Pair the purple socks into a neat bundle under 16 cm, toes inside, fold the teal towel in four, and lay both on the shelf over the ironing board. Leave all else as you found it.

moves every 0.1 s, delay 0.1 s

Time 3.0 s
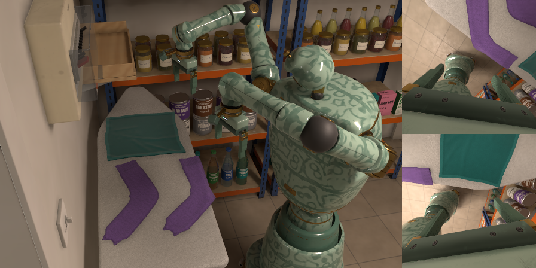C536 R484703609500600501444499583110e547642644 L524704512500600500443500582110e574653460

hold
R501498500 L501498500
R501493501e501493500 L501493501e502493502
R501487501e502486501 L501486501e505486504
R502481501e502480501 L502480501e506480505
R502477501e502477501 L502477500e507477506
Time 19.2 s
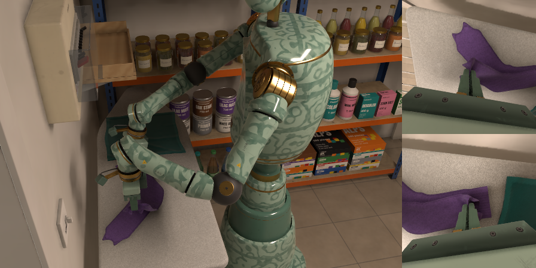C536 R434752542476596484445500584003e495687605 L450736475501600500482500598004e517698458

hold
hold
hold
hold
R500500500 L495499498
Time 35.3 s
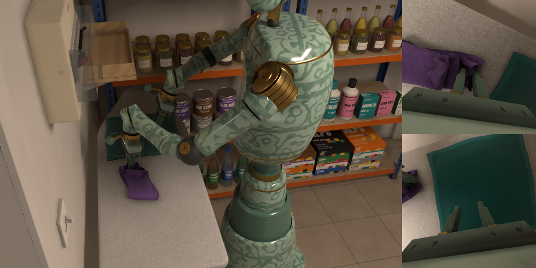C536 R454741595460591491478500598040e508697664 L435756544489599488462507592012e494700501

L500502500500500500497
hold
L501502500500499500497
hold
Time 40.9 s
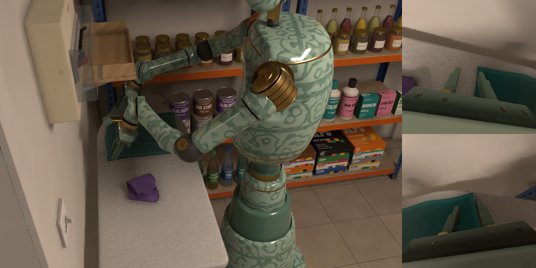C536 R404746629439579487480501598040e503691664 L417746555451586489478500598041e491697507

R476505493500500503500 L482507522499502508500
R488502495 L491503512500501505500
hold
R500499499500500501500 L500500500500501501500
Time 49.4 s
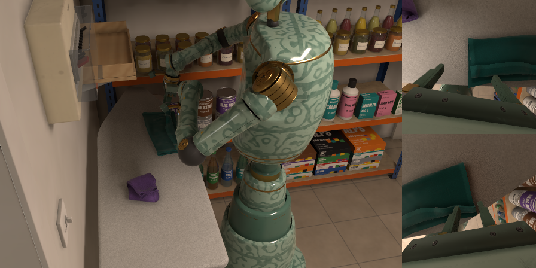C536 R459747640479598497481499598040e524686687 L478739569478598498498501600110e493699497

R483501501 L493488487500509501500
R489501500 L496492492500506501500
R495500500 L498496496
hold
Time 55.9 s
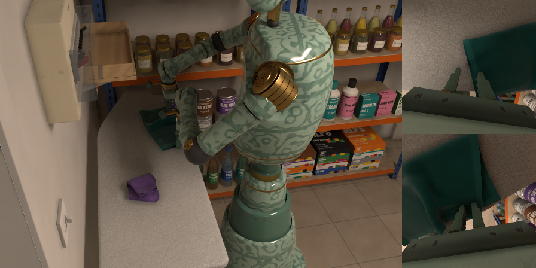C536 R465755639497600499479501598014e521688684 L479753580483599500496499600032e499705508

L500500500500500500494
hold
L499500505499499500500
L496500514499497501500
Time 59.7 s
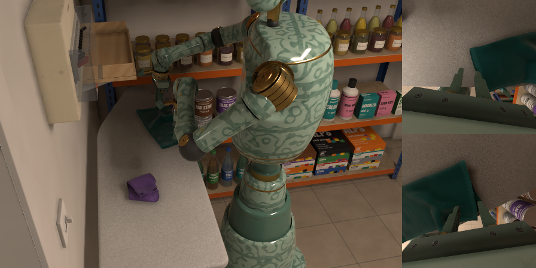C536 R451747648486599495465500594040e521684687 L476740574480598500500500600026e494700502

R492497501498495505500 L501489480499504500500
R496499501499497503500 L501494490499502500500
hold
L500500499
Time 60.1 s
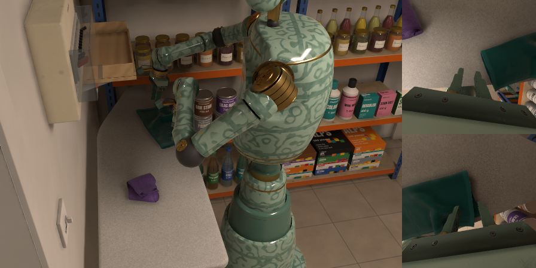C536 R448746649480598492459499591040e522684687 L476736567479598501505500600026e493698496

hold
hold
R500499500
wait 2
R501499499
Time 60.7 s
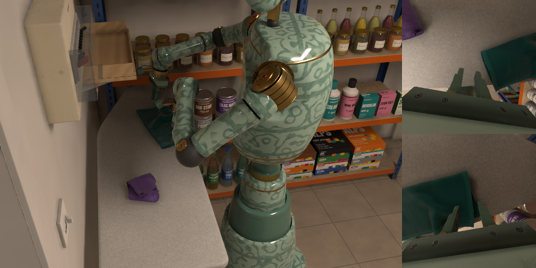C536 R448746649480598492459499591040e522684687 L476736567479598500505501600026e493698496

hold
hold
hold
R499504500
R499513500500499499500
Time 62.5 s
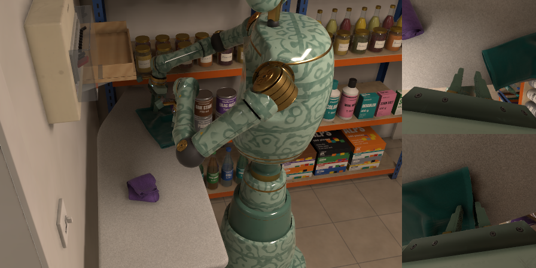C536 R447755648482598490457501590029e521688684 L476736567479598501505500600026e493698496

hold
R500502502501500500494
hold
R500502502501500500494
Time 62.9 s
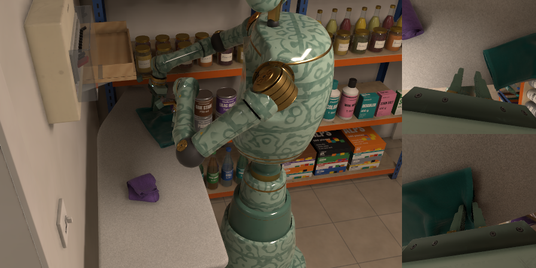C536 R447755648482598490456501590018e521688684 L476736567479598501505500600026e493698496

hold
R500503502501500500496
hold
R500502502501500500497
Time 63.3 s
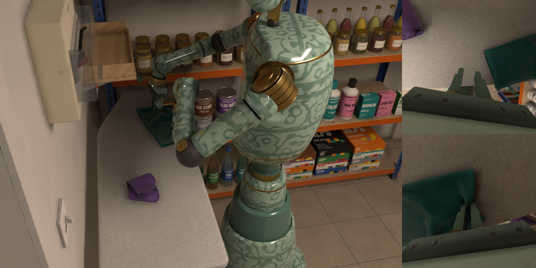C536 R447755648482598490456501590009e521688684 L476736567479598501505500600026e493698496

hold
hold
hold
R503493497501500500497 L497499494500504500540
R506483490 L493499487500509500540
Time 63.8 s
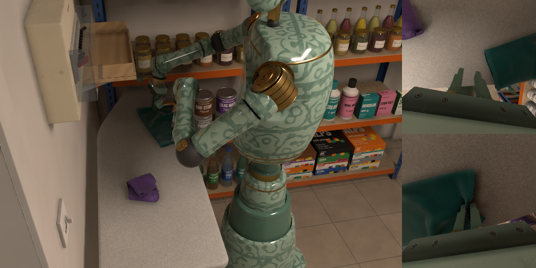C536 R448754648482598491456500590007e521688684 L476736566479598501507501600028e493698495

R510472480500500501500 L489499480500514501540
R514465474 L487500476500517501540e512505474
R517464469 L486499474501518501540
R518467465 L486499474501518501512
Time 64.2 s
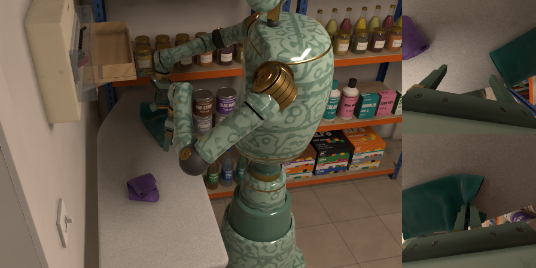C536 R453742638481598491456500590007e521684686 L471735557479598506529500596108e497699485

R519471461 L486500473500518501500
R520475458 L486500473500518501500
R522483455 L487499474500518501500
R523492454 L486499474501518501500
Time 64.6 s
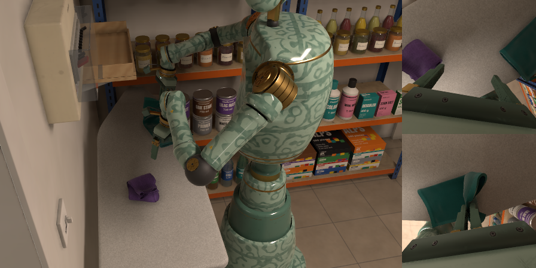C536 R461732621480598491457500590007e515683683 L465735546480597512552500585110e502697473

R522503455 L486499474501518501500
R521513456 L486500474500518501500
R520522460500500499500 L486499474500518501500
R517527466 L486499474501518501500e510496484
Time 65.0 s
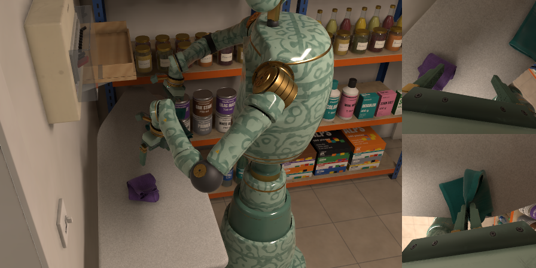C536 R469736603481598491457499590007e509689673 L459735535483597518573500569110e506694465

R512531475 L486499474501518501500
R509533483 L486500473500518501500
R506528490 L486499474500518501500
R503520494 L487499475501517501500
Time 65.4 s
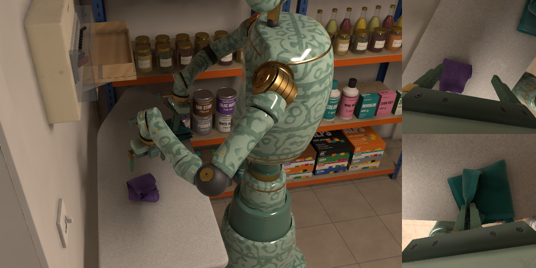C536 R473749595481598492456500590007e511697666 L453735524488596523588500548110e509692459

R502511497 L489499479501514500500
R501504499500500501519 L492500485500511500500
L496500492
L499500498
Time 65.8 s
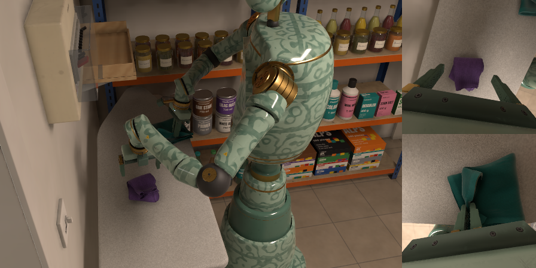C536 R474752594481598492456499590026e512699666 L449735518491596526594500533110e509690457

L501500500500500500500
R500498500
R500493500
R500487500 L500499500
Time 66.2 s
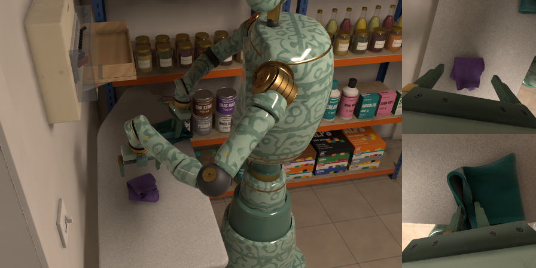C536 R474751594480598492457499590026e511698666 L450735518491596526594500533110e509690457

R500482500
R500480502500500500524
R495487512
R489496524499500501500
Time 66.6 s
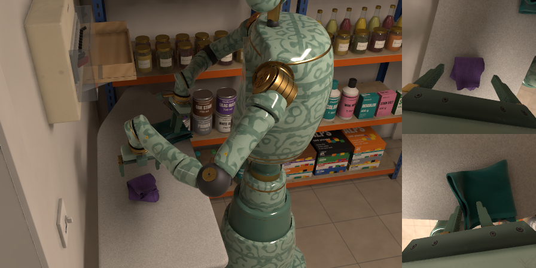C536 R473744595480598491456499590048e510696667 L449735518491596526594500533110e509690457

R482501537499500502500
R480502543499500503500
R482502539499500503500
R487501529499500502500
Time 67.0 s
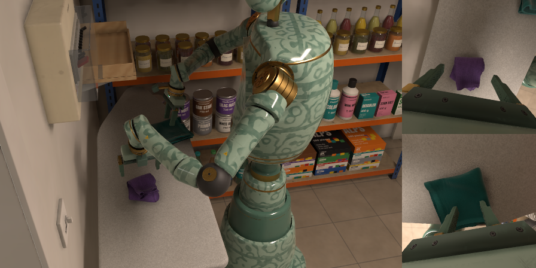C536 R465745612477597490456499590050e516691678 L449735518491596526594500533110e509690457

R493500515
R497500505
hold
hold
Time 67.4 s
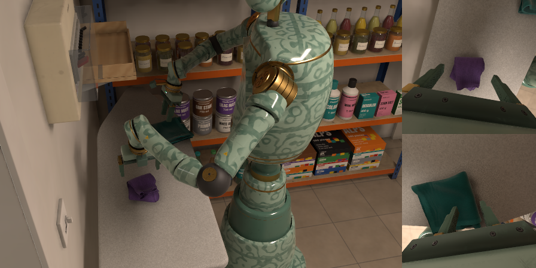C536 R463745616477597489456499590050e518690681 L449735518491596526594500533110e509690457

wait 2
R501500500
R502500499
hold
R501500500
hold
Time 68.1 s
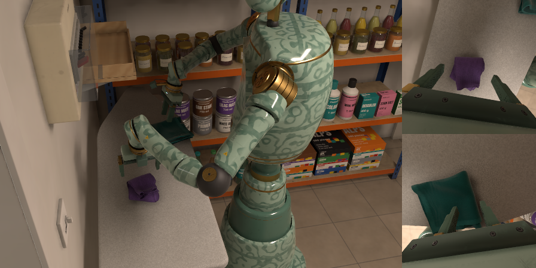C536 R464745615477597489456499590050e518690681 L449735518491596526594500533110e509690457

hold
R499503500 L501508500
R498509500 L501521499500499500500
R498515500499499500500 L501531499
R498516500499498500500 L501534499500498501500
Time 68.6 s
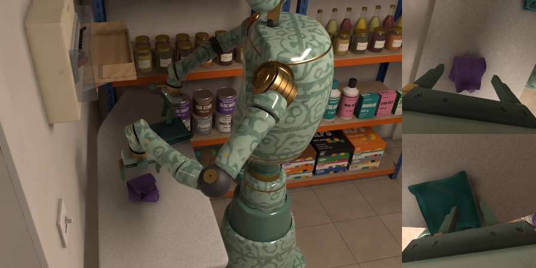C536 R463749615477597489456500590050e518691680 L450743517491596526594499534110e511693458

R497514500 L501532499
R498513500500499500500 L501528498500498501500
R498510500 L501521499
R499507500500499501500 L501515500
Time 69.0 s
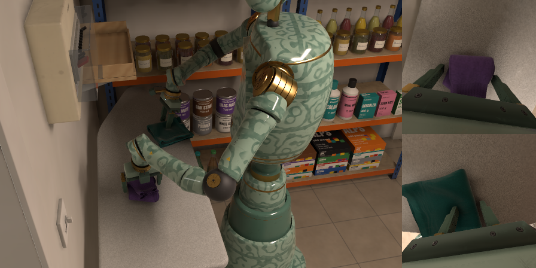C536 R462754615477597488454500589050e519693679 L450754517490596526593500536110e514698460

L500509500
R500502501500500500500 L500505501
L500504501
hold
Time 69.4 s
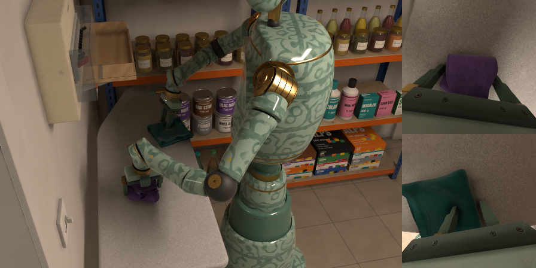C536 R462754615477596487454501589050e519693679 L450756517490596526593500536110e514698461

R500502501501500500494 L500503500500500501494
L500502500
R499503501501500500494 L499502499499499501494
hold
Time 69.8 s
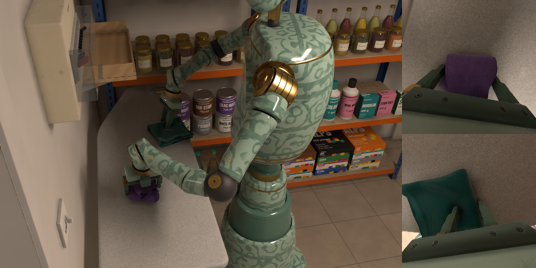C536 R462754615477596487453501588040e519693679 L451756517491596526593499536099e514698461

R499502502501501500494 L498502500499500501494
hold
R499503502501500500494 L498502500500500501494
hold
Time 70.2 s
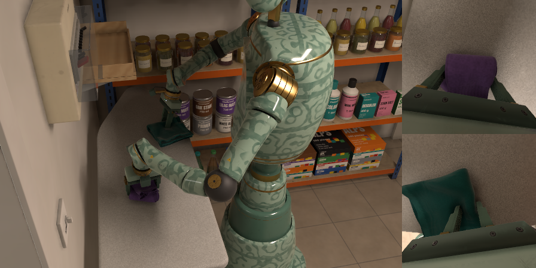C536 R462754615477596487454501589029e519693679 L450756517491596526593499536088e514698461

R499503502501500500494 L499502500499499501494
hold
R499502503501500500494 L498502500500500501494
L498502500500500501500
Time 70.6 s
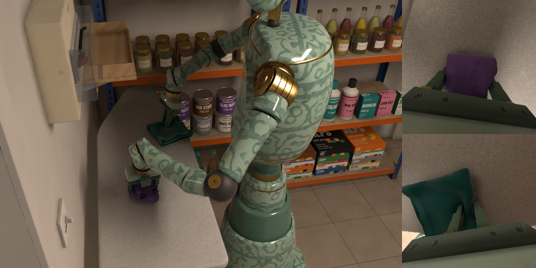C536 R462754615477596487453501588018e519693679 L451756517491596526593499536077e514698461

R499503502501501500494 L497502500500500501494
L498502500
R499503502501500500495 L498502500499500501494
hold
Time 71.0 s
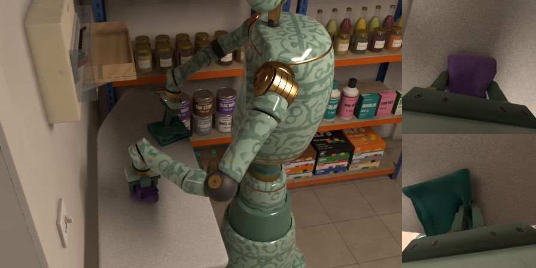C536 R462754615477596487454501589012e519693679 L451756517491596526593499536066e514698461

R499503502501500500496 L498502500500499501494
hold
L497502500500500501494
hold
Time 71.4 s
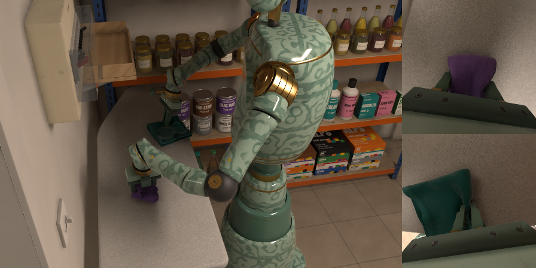C536 R462754615477596487454501589011e519693679 L451756517491596526593499536055e514698461

L498502500499500501494
hold
L498502500500499501494
hold
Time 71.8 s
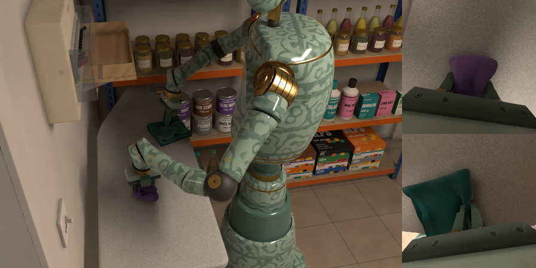C536 R462754615477596487454501589011e519693679 L451756517491596526593499536045e514698461

L498502500500500501494
hold
L498502500499500501494
hold
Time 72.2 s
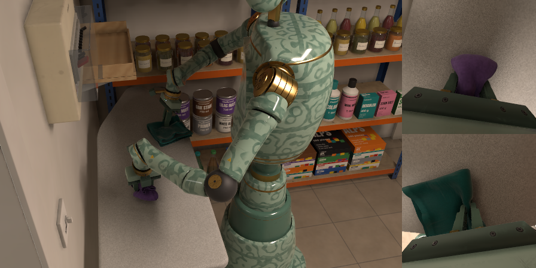C536 R462754615477596487454501589011e519693679 L451756517490596526593500536035e514698461

L498502500500500501494
hold
L498502500500500500494
hold
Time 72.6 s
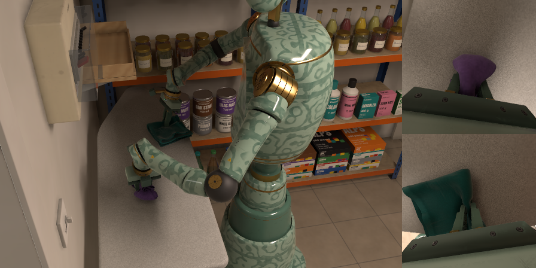C536 R462754615477596487454501589011e519693679 L451756517490596526593499536026e514698461

L498502500500499501494
hold
L499502501500500500494
hold
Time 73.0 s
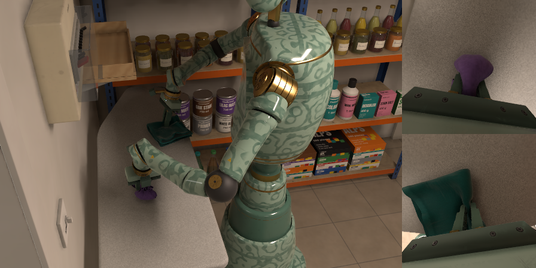C536 R462754615477596487454501589011e519693679 L450756517490596526593500536020e514698461

R500504502
hold
R500503502 L499502501500500501494
hold
hold
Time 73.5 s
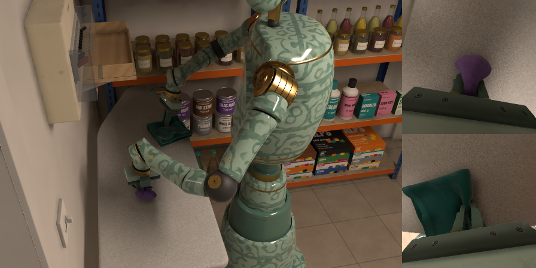C536 R462754615477596487454501589011e519693679 L450756517490596526593500536019e514698461

hold
L500503501500500500494
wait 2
R502495498 L501493501500499500500
R504486494501500500500 L502482501500498500500
R507476488501500500497 L503470502500497499500
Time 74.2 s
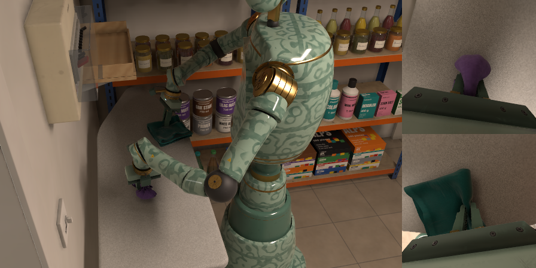C536 R463752614477596487454501589010e519693679 L450753517489596526593501537018e514697459

R509468485501500501500 L505462501500497499500
R509463485 L507458501500496500500
R506461488500501501500 L508457502500496500500
R502458491499503502500 L511457503500494499500
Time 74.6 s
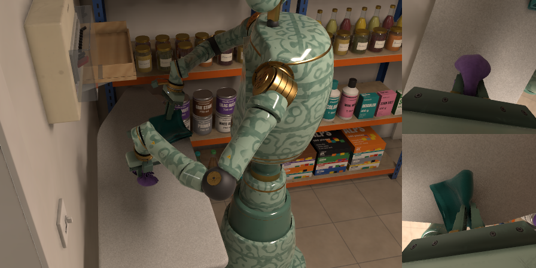C536 R466737608475596488454499589010e514689678 L453737518488596525591501542018e512690455

R499455495499505503500 L514456503500493499500
R498453498499505503500 L516456504500492499500
R497452500498506503500 L517456504500492499500
R496452501498506503500 L518457504500491499500
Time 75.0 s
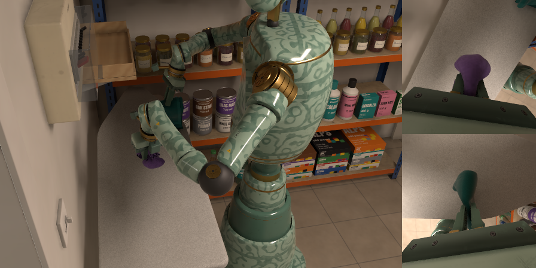C536 R465720607471595488460499592010e509682679 L458721519486596523586500551018e511683451

R495454501499506503500 L517458504500491499504
R496462500499505503500 L514465503500493500500
R498472500499504502500 L510475502500495500500
R499485500 L506486502
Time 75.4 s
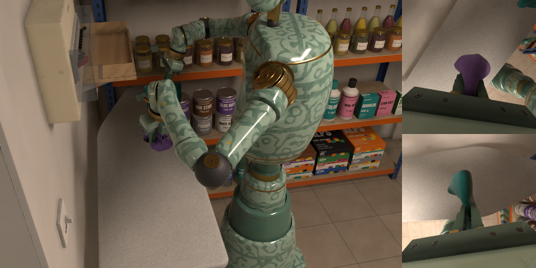C536 R463702607465593489468500595010e504669680 L465704520483596521580501560018e508672448

hold
R500500500
hold
R500500500500501500500 L500500500501499500500
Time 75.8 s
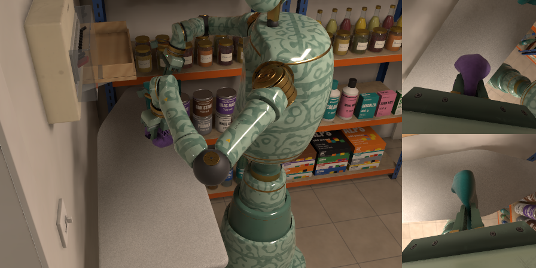C536 R463701607465593489468500595010e503668680 L465703520483596521580500560018e507671448

hold
hold
hold
hold
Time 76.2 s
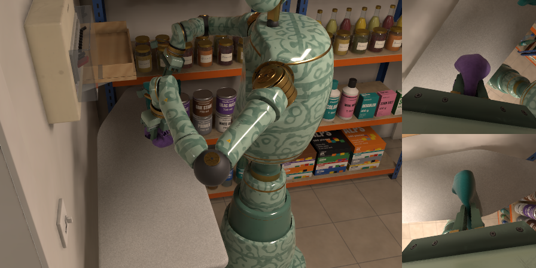C536 R463701607465593489469500595010e503668680 L465703520483596522579500561018e508671448

R501499500
hold
hold
hold
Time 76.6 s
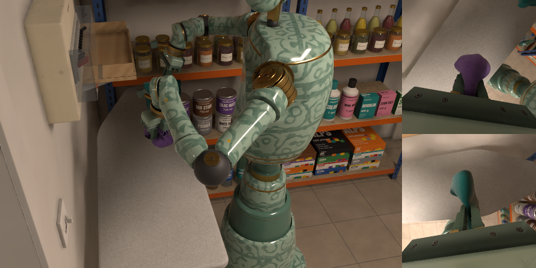C536 R463700607465593489469500595010e503668680 L465703520483596522579500561018e508671448

L501499500
hold
hold
hold
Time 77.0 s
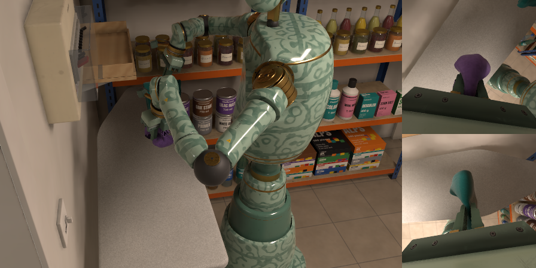C536 R463700607465593489469500595010e503668680 L465703520483596522579500561018e508671447

hold
hold
hold
hold
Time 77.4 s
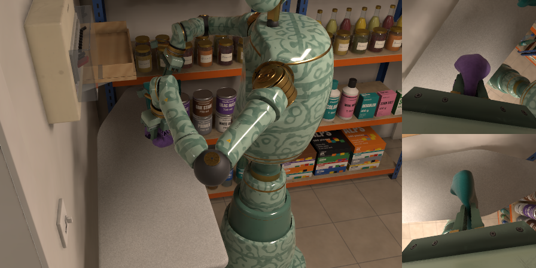C536 R463701607465593489469500595010e503668680 L465703520483596522579500561018e508671447

hold
hold
hold
hold
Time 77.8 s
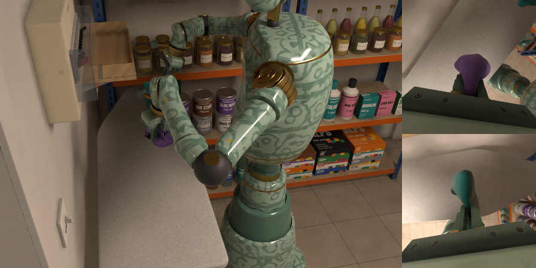C536 R463701607465593489469500595010e503668680 L465703520483596522579500561018e508671447

hold
hold
hold
hold
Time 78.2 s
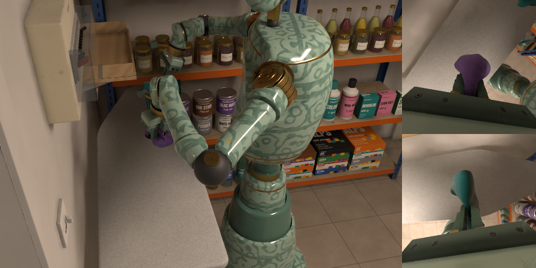C536 R463701607465593489469500595010e503668680 L465703520483596522579500561018e508671447

hold
hold
hold
hold
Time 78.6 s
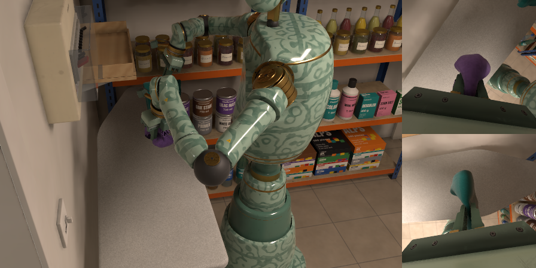C536 R463701607465593489469500595010e503668680 L465703520483596522579500561018e508671447

hold
hold
hold
hold
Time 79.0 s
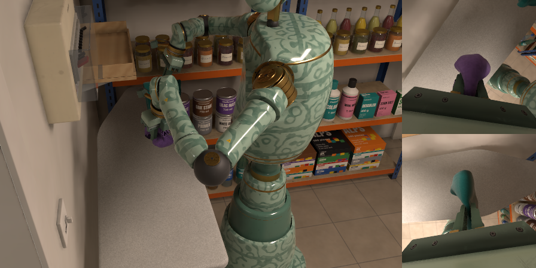C536 R463701607465593489469500595010e503668680 L465703520483596522579500561018e508671447

hold
hold
hold
hold
